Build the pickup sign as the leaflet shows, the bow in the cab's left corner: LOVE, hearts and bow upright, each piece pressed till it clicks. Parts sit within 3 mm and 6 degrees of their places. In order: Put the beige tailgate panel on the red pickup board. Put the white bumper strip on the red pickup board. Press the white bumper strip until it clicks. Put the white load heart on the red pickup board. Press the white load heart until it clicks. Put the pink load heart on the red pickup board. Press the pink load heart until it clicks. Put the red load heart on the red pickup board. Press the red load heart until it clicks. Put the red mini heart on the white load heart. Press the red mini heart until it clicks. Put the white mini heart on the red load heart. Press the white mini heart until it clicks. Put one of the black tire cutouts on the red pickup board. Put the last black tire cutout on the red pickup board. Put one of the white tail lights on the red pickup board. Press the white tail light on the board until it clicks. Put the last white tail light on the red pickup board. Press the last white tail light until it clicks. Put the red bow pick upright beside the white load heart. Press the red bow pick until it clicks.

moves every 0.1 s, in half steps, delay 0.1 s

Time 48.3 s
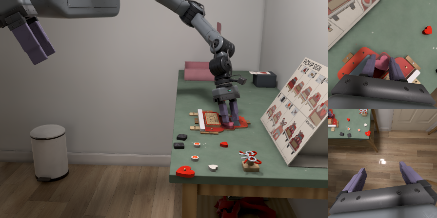C517 R437525420543590506516499401094e337449438 L564606548519593467414500450031e532508636

hold
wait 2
L500510500
L500522500
L500524498
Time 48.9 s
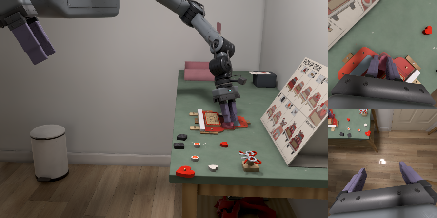C517 R437525420543590506516499401094e337449438 L564607548519593467414500450024e532509636

L502522498
L502522498
L500520498
L500508500
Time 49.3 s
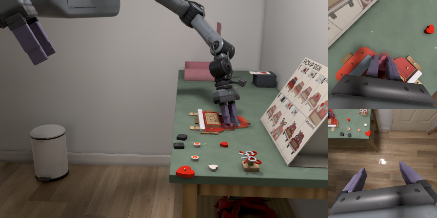C517 R437525420543590506516499401094e337448438 L564608548518593467414499450024e532509636

L500496500500500498527
L500492500
hold
hold
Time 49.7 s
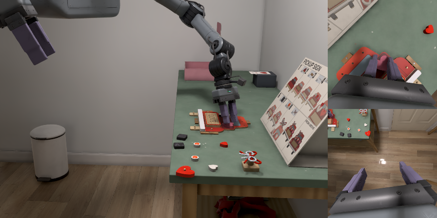C517 R437525420543590506516499401094e337449438 L564607548519593468414500450037e532509636

hold
hold
L500502502
L500510500
L500516500
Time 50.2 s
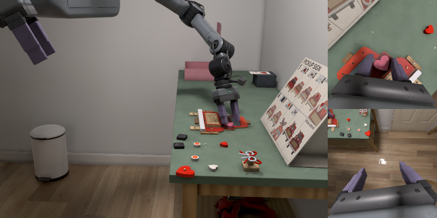C517 R437525420543590506516499401094e337449438 L564607549519593468414500450051e532509636

L500512500
hold
hold
L498500498500500500482
hold
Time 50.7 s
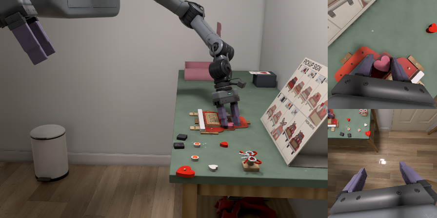C517 R437525420543590506516499401094e337449438 L564609549519593468414500450051e531510636

L500500500
hold
hold
hold
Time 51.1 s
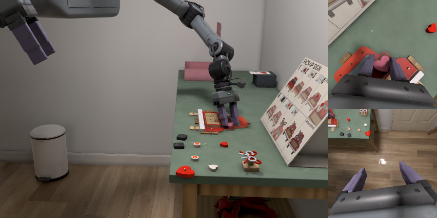C517 R437525420543590506516499401094e337449438 L564609548519593468414500450044e531510636

L500500500500500500490
L500498500
L500494500
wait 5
L500502500
L500504500500500500510
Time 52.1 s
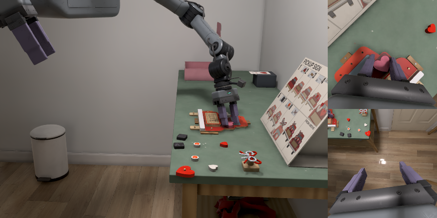C517 R437525420543590506516499401094e337449438 L564608549519593468414500450044e531510636

L500504500500500500506
hold
hold
L500498500
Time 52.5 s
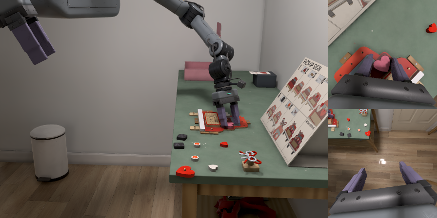C517 R437525420543590506516499401094e337449438 L564609548519593468414500450053e531510636

L500486500
L498474496
L491466481498496500500
L479464460496492498500
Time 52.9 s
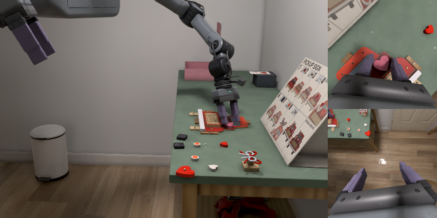C517 R437525420543590506516499401094e337449438 L564606548519593468414500450050e532509636

L465478435496486496503
L454492414494482494500
L449498406492482493500
L451500408493480491505
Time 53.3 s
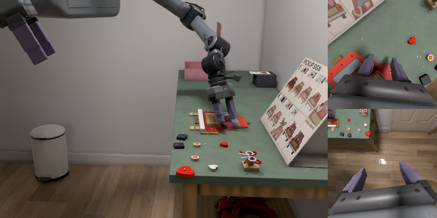C517 R437525420543590506516499401094e337449438 L557601535525591467419501441050e532513630

L451500410495480492500
L449498408494480494500
L451498408493480491500
L453498408493480491500
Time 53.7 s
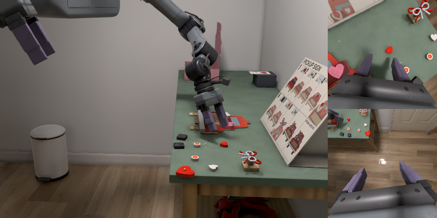C517 R437525420543590506516499401094e337449438 L546601514535588467429502430055e530525615

L451498410495482492500
L451498408495482492504
L451498408493480491500
L451498410493480491505
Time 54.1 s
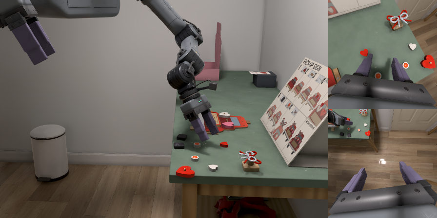C517 R437525420543590506516499401094e337449438 L536600494546583469440503420055e525533596

L451498410492482493500
L451498410492482493506
L451502412493482491500
L452508416494482494500
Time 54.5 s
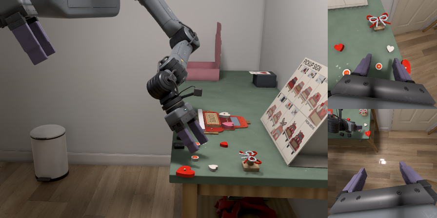C517 R437525420543590506516499401094e337449438 L525600474555579472453501412061e519534573

L465518435496488496500
L475524458498494498500
L489516481
hold
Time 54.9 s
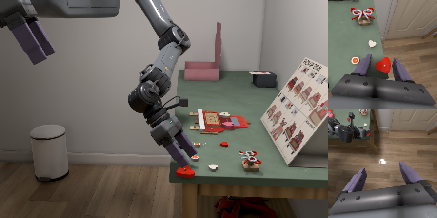C517 R437525419543590506516499401094e337449438 L517604459560576476462500407061e508532554

hold
hold
L500512500498500498500
L500522500
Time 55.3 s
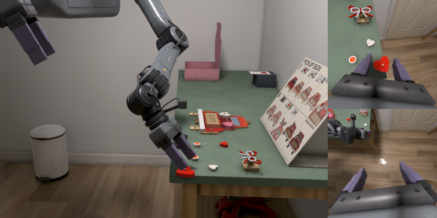C517 R437525420543590506516499401094e337449438 L516604458560576475462500407061e507532553

L500524500
L500520500
L498512500
hold
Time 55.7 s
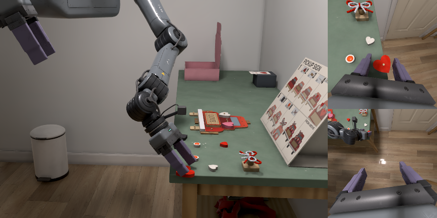C517 R437525420543590506516499401094e337449438 L517609458561575475462500407061e506532552

hold
L502500502500500500478
hold
L500500500
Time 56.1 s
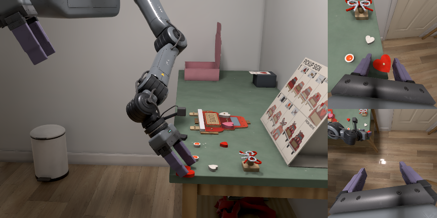C517 R437525420543590506516499401094e337449438 L516610458561575475462500407061e505532552

hold
hold
hold
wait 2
L500486500
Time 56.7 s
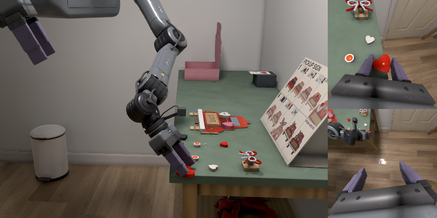C517 R437525420543590506516499401094e337449438 L516610458561575475462500407049e505532552

L502472502
L507460513
L516456531500502500500
L528466556500506500500
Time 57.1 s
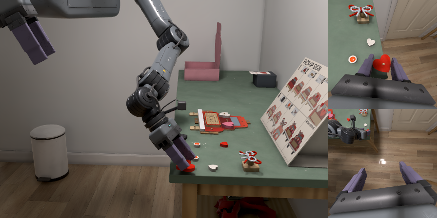C517 R437525419543590506516499401094e337449438 L517604459561575475462499407049e509532555

L538482577500508500500
L543494590502510500500
L545500592502510500500
L545502590500510500500e551480594
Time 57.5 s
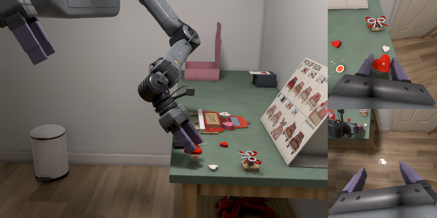C517 R437525420543590506516499401094e337449438 L524599475559575471456500410049e521531572

L543502588500510500500e547472592
L541502589500510500500e545462588
L543500590500510500500
L545500590500510500500
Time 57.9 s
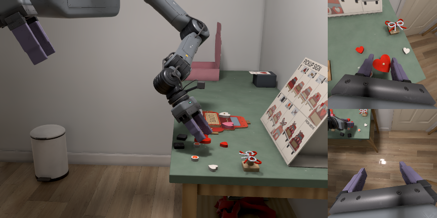C517 R437525420543590506516499401094e337448438 L534599495557575467450500414049e532525593

L543500590500510500500
L543502590500510500500
L543502590500510500500
L543500590500510500500
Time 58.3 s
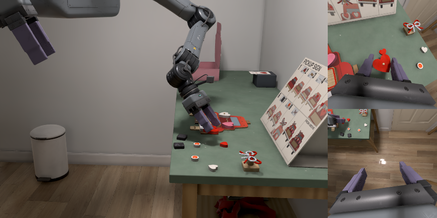C517 R437525420543590506516499401094e337448438 L543599515554575462443500418049e540512610

L543500590500510500500
L543500590500510500500
L541500589500510500500
L543500590500510500500
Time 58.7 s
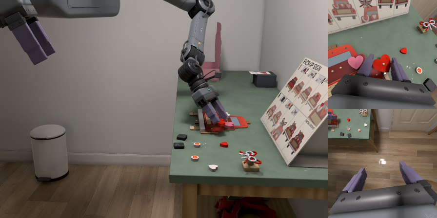C517 R437525420543590506516499401094e337448438 L553599535551575458437500423049e540501627

L543502588500510500500
L541508587500510500500
L540514583500510500500
L529522562500506500500
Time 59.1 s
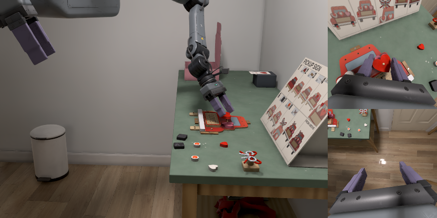C517 R437525420543590506516499401094e337448438 L562600555547575454431500428049e535493642

L519526540500504500500
L509520517
L504512506
L500506500
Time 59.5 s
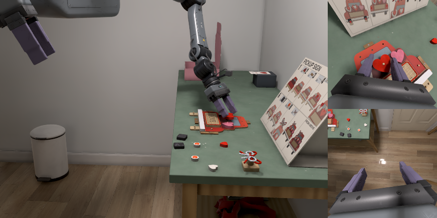C517 R437525420543590506516499401094e337448438 L567604565546575452428500430049e533492646

hold
hold
L500504500
L500508500502498500500
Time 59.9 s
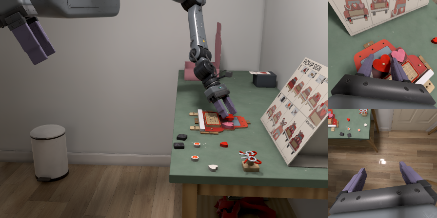C517 R437525420543590506516499401094e337448438 L567605565546575453428500430049e533492645

L498508500
L500506500
L500506500
L500506500
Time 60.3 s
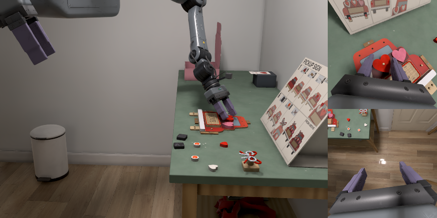C517 R437525420543590506516499401094e337448438 L567607565546576454429500430049e533493644

hold
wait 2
L498506502
hold
hold
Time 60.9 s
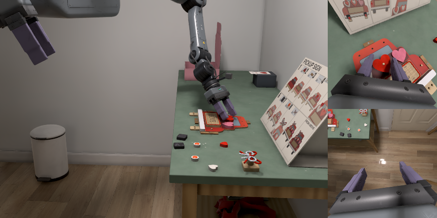C517 R437525420543590506516499401094e337448438 L567607565546575453429500430049e533494644

L498494500
L498488500
L500488498
L502490500
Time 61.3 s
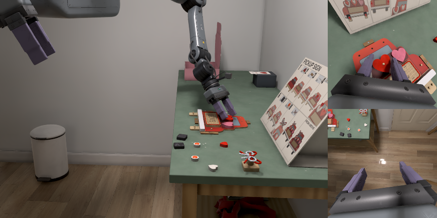C517 R437525420543590506516499401094e337448438 L566606565546576454429500430049e533493645

hold
hold
hold
L500504500498500500500
